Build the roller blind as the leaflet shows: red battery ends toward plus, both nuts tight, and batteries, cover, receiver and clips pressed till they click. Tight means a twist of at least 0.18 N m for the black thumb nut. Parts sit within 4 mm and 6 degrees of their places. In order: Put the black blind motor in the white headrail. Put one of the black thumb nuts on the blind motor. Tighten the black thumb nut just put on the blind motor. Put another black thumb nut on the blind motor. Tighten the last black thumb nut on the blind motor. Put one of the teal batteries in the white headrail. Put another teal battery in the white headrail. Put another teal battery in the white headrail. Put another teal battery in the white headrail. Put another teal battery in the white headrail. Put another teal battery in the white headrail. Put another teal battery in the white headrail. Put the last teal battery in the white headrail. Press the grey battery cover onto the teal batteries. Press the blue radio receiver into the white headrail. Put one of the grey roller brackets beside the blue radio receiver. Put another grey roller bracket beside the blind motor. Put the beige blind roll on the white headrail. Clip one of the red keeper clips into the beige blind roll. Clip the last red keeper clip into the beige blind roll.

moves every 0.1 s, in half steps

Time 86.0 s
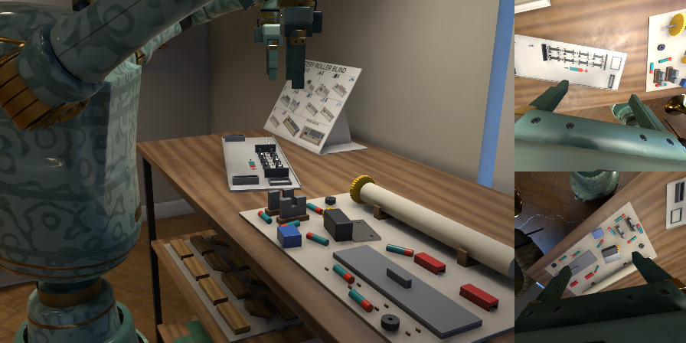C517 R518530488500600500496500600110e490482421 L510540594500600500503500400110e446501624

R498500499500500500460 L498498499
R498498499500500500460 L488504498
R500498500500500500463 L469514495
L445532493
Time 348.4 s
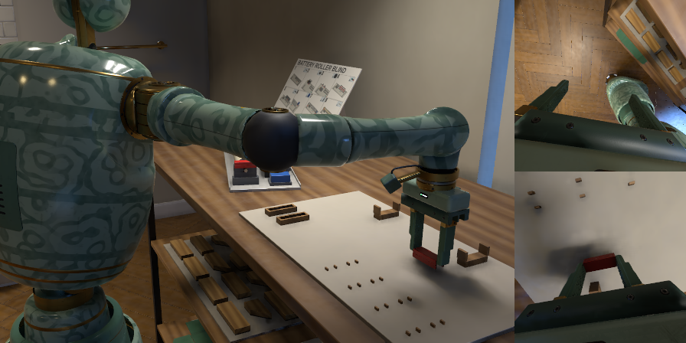C517 R576601462501600500453500588055e508543436 L367580637500600500581500442110e299541617

R473470576496482500500
R463472603496476500500
R457476618495472502500
R452478626495470502500
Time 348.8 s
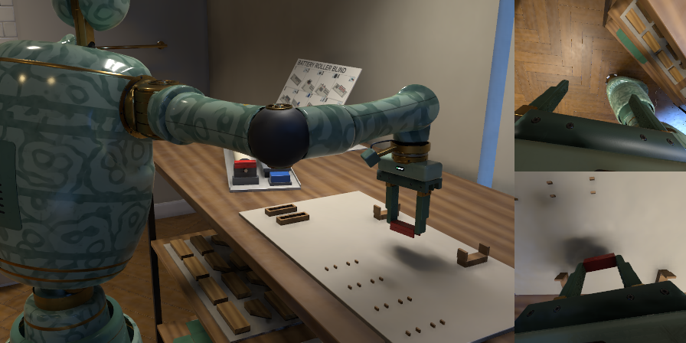C517 R569595481502600496439504579055e511542439 L366580637500600500581500442110e299541617

R451480628494470503500
R453482629494470503500
R453484629494468503500
R452484631494468503500
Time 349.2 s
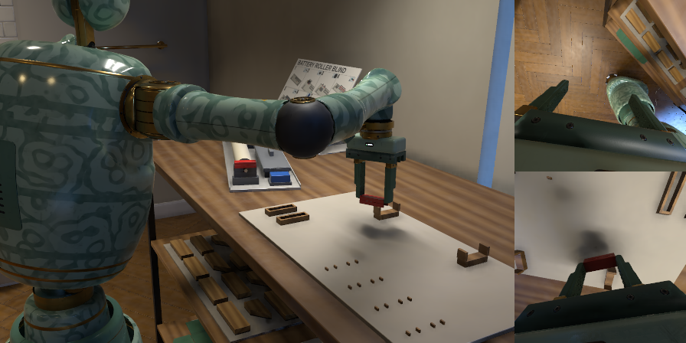C517 R560591508502600491423507564055e521542451 L366580637500600500581500442110e299541617

R450484630494470503500
R451486628494470503500
R453486629495470504500e544496612
R453486629495470504500
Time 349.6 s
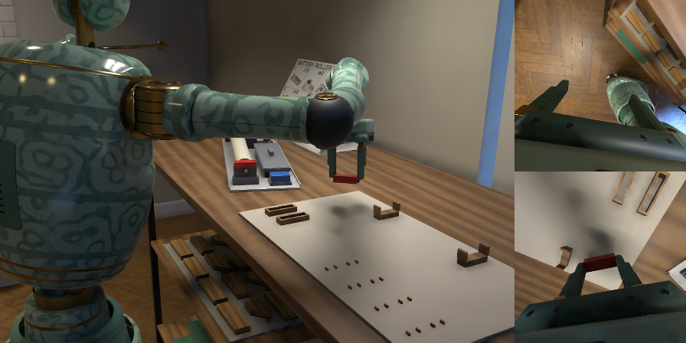C517 R551589532502599487412508547055e532543472 L366580637500600500581500442110e299541617

R454484627494470503500
R452488626494468503500
R454488627495468504500
R453488629495470504500
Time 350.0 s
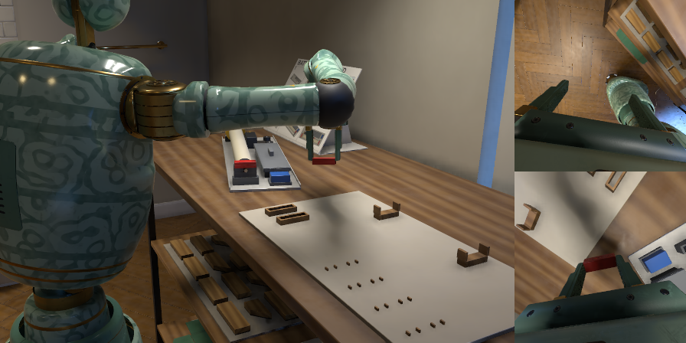C517 R540586562502598482403506523055e535540500 L366580637500600500581500442110e299541617

R451488628495470504500
R451490628493470505500
R455490626494470506500
R459490614495474504500
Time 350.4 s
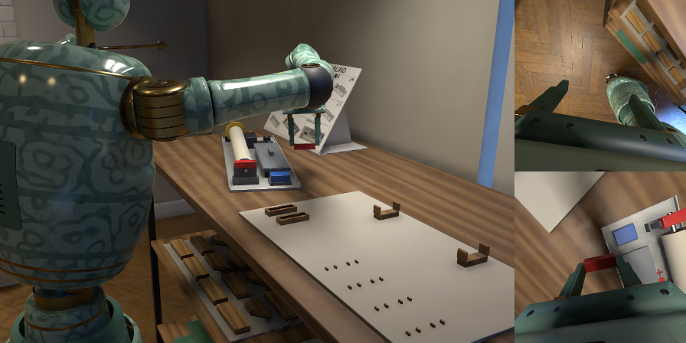C517 R530584589502597476400503502055e528536529 L366580637500600500581500442110e299541617

R466492597498478504500
R476494569499484502500
R486496543499488502500
R495498518
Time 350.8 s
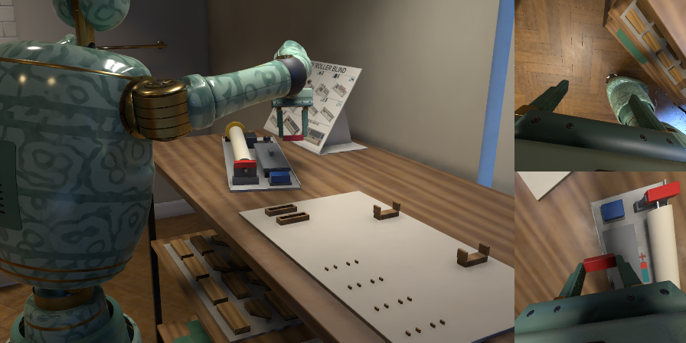C517 R524582605503597474401500489055e517533546 L366580637500600500581500441110e299541617

hold
hold
hold
hold
hold
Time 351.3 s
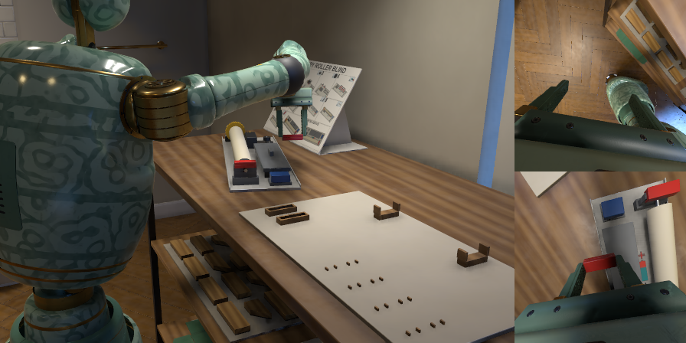C517 R524582606503597474401500488055e516533547 L366580637500600500581500442110e299541617

hold
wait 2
B500501500
B502504500
B505509500
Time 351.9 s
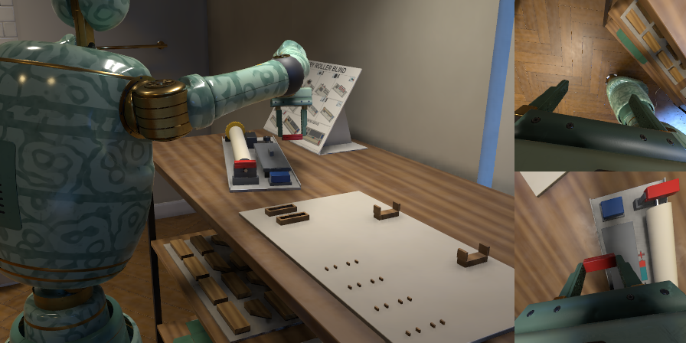C517 R524582606503597475401500488055e516533548 L366580638500600500581500442110e299541618

B508515500
B511520500
B513525500
B515529500
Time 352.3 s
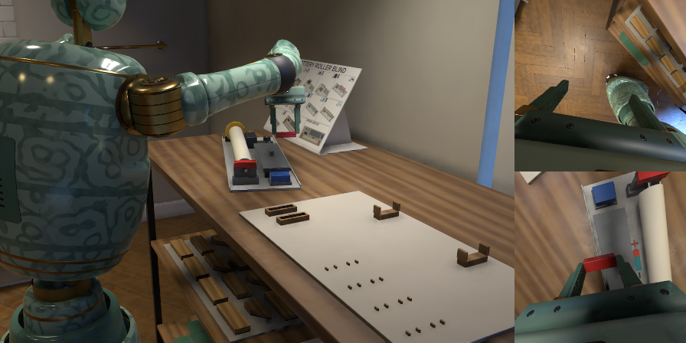C517 R519582616503597475401500488055e512533556 L361580647500600500581500442110e295541626

B517533500
B519537500
B521540499
B523543499
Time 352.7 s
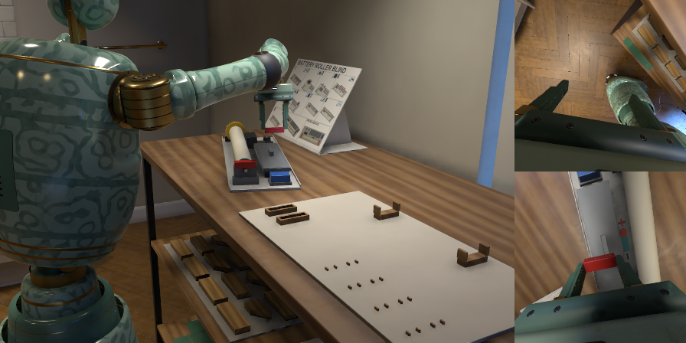C517 R511582631503597475401500489055e504533570 L353580663500600500581500441110e287541641

B524545500
B524546500
B525548500
B525548500
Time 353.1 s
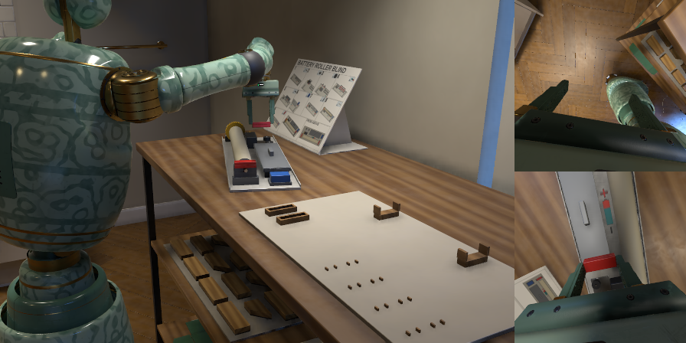C517 R501582651503597475401500489055e494533590 L343580683500600500581500441110e277541660

B525548500
B524546500
B524545500
B523544500
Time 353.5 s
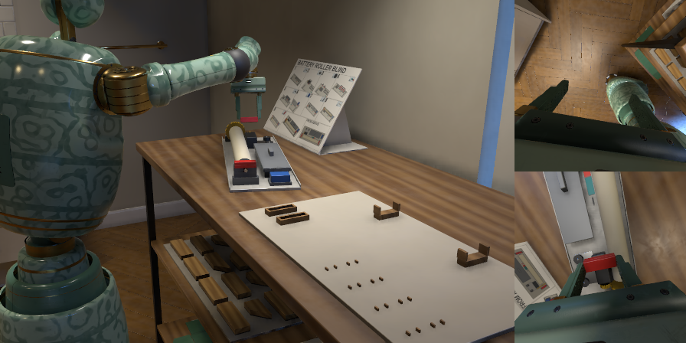C517 R491582670503597475401500489055e484533609 L334580702500600500581500441110e267541680

B521541500
B520538500
B518534500
B516530499
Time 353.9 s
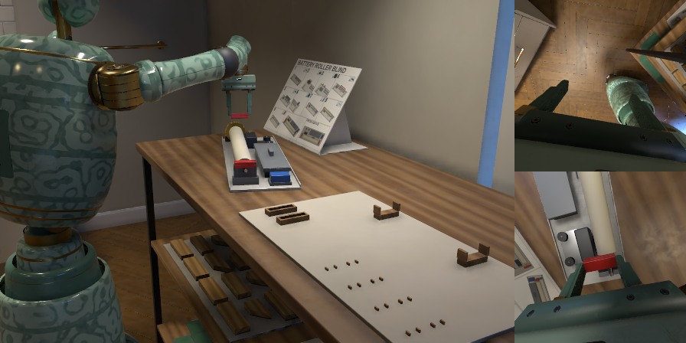C517 R483582686503597474401500489055e476533626 L326580718500600500581500441110e259541696

B514526500
B511521500
B508516500
B506511500
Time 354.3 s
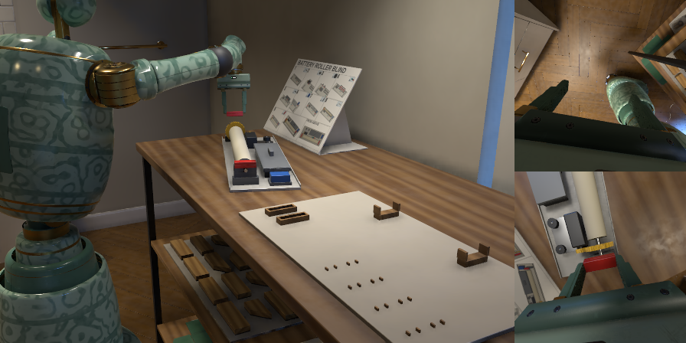C517 R479582694503597474401500489055e471533635 L322580726500600500581500441110e254541705

B503506500
hold
hold
hold
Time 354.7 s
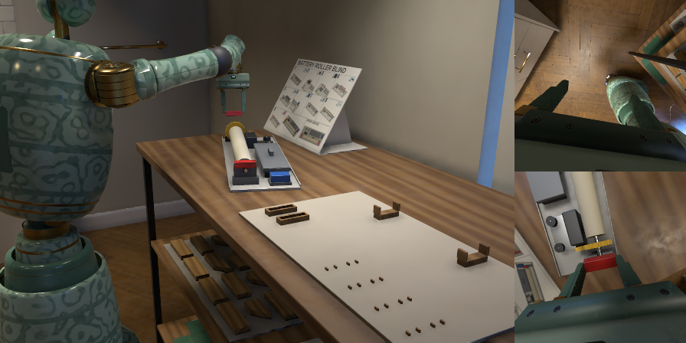C517 R479582695503597475401500489055e470533636 L321580727500600500581500441110e254541707

hold
hold
hold
hold
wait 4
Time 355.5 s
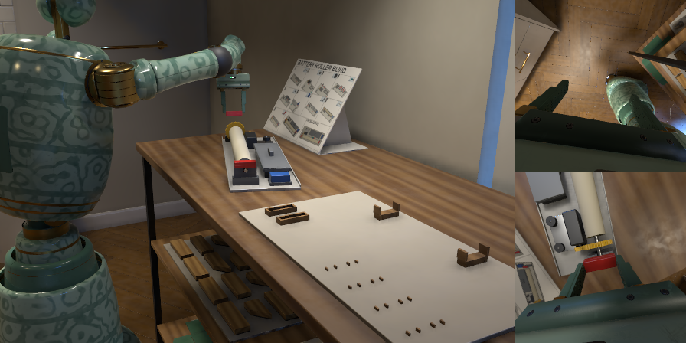C517 R479582695503597474401500489055e471533636 L321580727500600500581500441110e254541707

R501514498
R502530496
R502532496
R501524498
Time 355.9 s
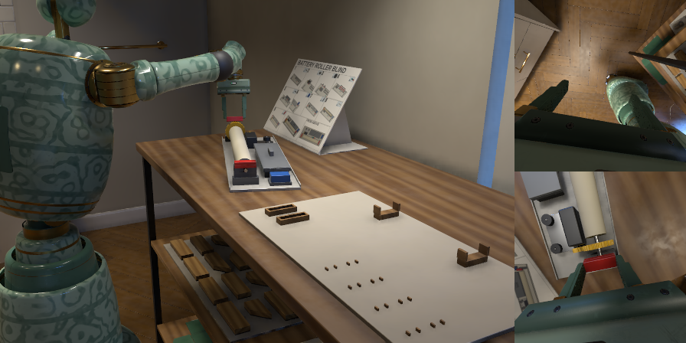C517 R479588694503597474401500489055e471536636 L321580727500600500581500441110e254541707

R498518499
R498514499
R501508498
R501506498
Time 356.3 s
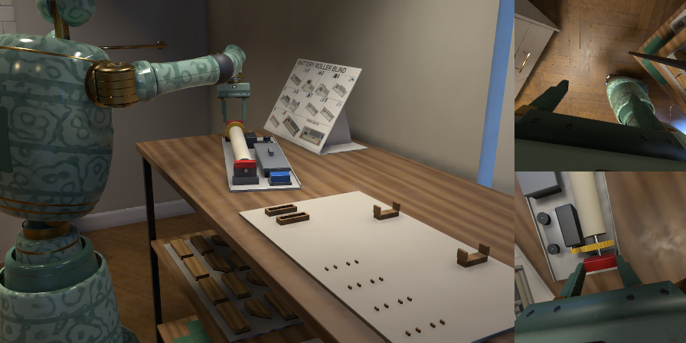C517 R479590694503597474401500489055e472538636 L321580727500600500581500441110e254541707

R500502496
R498500495
R499498493502500501500
R501500494506500501500
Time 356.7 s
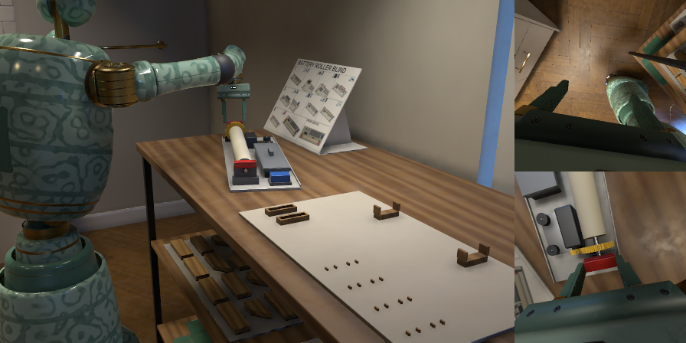C517 R479591694503597476401500488055e473539635 L321580727500600500581500441110e254541707

R501500494515500501500
R501502494521500502500
R501502494528500504500
R500502496528500504500
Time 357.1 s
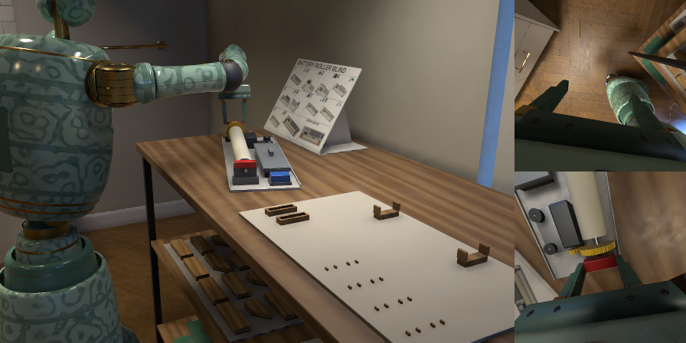C517 R479591693501600492401501489055e479543626 L321580727500600500581500441110e254541707

R499502497521500502500
R500502500512500502500
hold
R499502502
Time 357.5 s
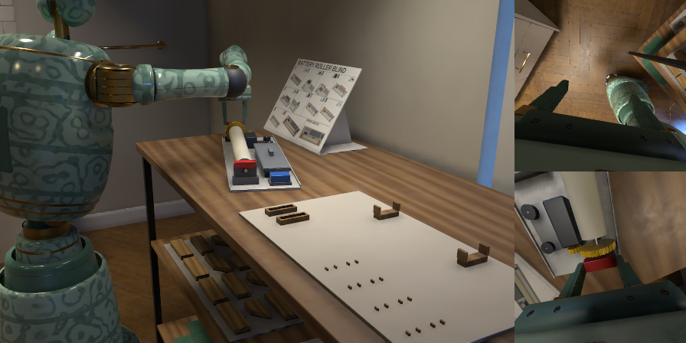C517 R479592693500600500401500489055e482546620 L321580727500600500581500441110e254541707

R500510500
R498516499
R499514497
hold
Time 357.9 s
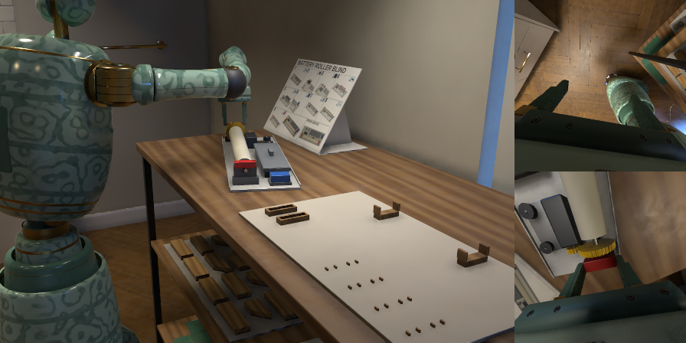C517 R479593693501600501401501489055e482547620 L321580727500600500581500441110e254541707

hold
R499504497
R499496497
R499494497
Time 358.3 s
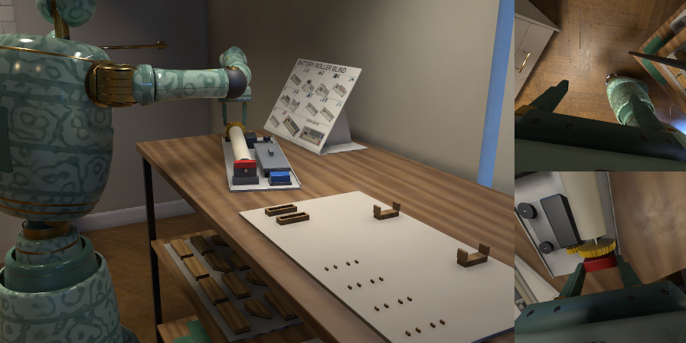C517 R479593693500600500401500489055e482547621 L321580727500600500581500441110e254541707

R499492497
R499494497
R501500498
hold
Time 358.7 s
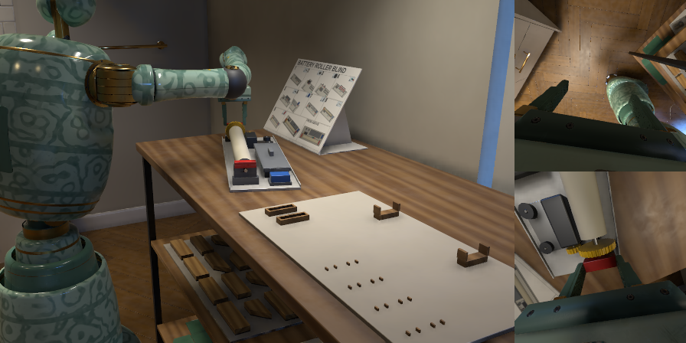C517 R479593693500600501401500489055e482547620 L321580727500600500581500441110e254541707

hold
R499498497
hold
hold
R499498497500500500513
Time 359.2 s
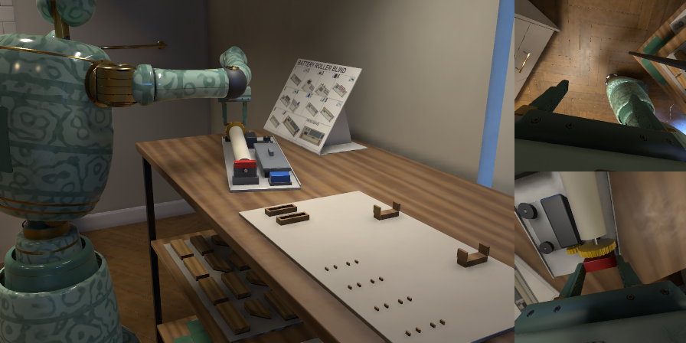C517 R479593693500600501401500489057e482547620 L321580727500600500581500441110e254541707

hold
hold
hold
R500488500
R501470498
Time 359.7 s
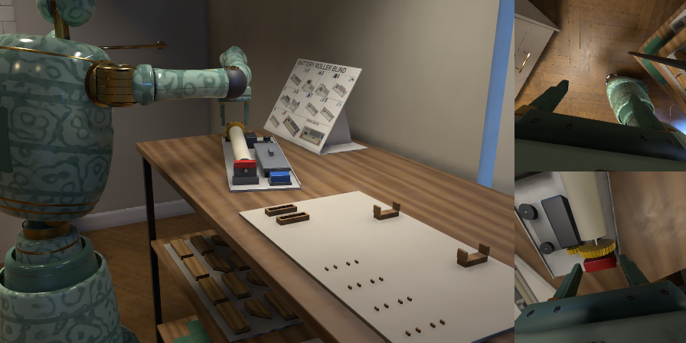C517 R479593693500600500401500489068e482546620 L321580727500600500581500441110e254541707

R505448491
R515430481
R525424470500500500512
R532428463
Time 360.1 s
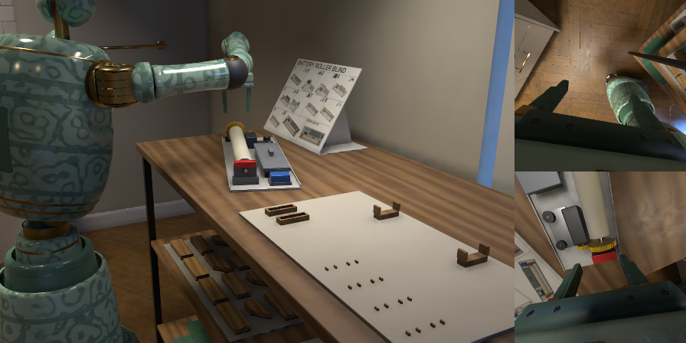C517 R481581691500600501401500488068e483538618 L321580727500600500581500441110e254541707

R531442464
R524462472
R514480483
hold
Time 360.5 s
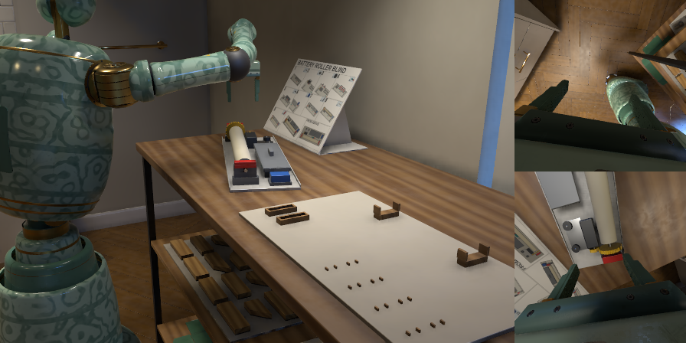C517 R487570684500600501401500489080e484533613 L321580727500600500581500441110e254541707

hold
hold
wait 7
R499498502
hold
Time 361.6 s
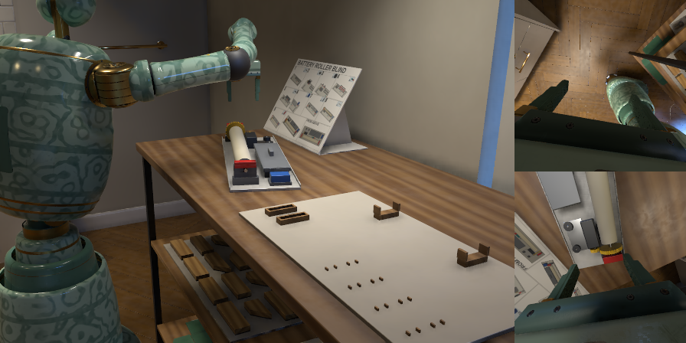C517 R487570684500600500401500489080e484533613 L321580727500600500581500441110e254541707

hold
R499500497
hold
hold
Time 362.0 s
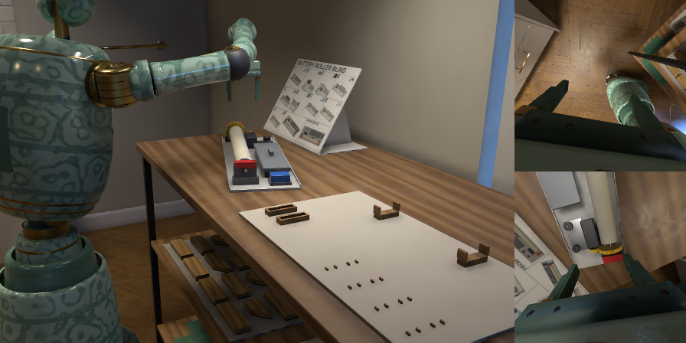C517 R487570684500600500401500489080e484533613 L321580727500600500581500441110e254541707

hold
hold
hold
hold
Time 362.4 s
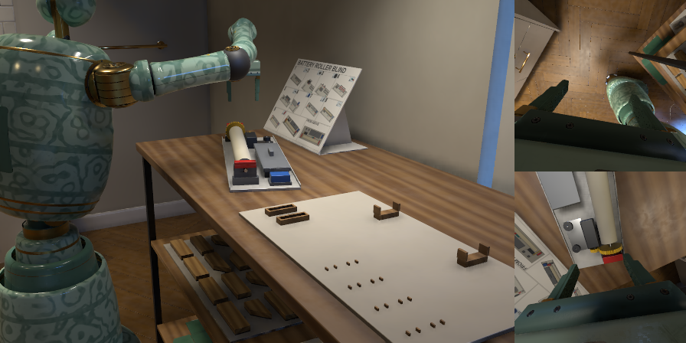C517 R487570684500600500401500489080e484533613 L321580727500600500581500441110e254541707

hold
hold
hold
hold
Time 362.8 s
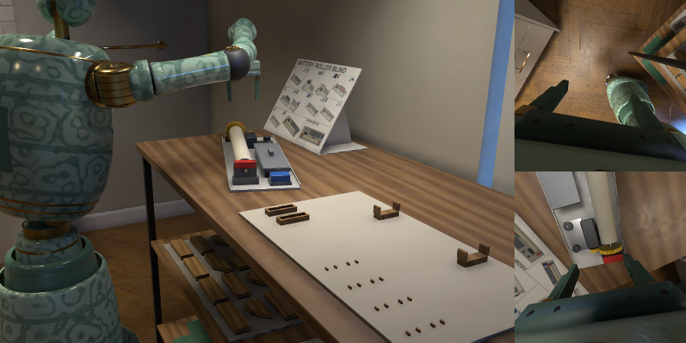C517 R487570684500600500401500489080e484533613 L321580727500600500581500441110e254541707

done
